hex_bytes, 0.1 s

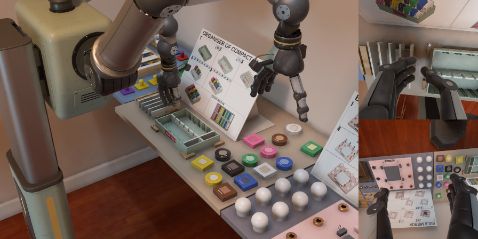R 225 596 981, 0 100 0, -53 0 85, 126, tips 0 -75 145, 23 74 147, 0 74 147, -23 74 147. L -58 946 1583, 3 100 8, 54 5 -84, 10, tips 0 14 145, 23 -13 146, 0 -13 147, -23 -13 146. Base. Camera 1020, -2 55 84, 100 3 0

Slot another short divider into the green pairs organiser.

80080080080080080000080080080080080080080080080080080080080D6E58157CA7E380DEBC800800800800800800800800800800800800800800800
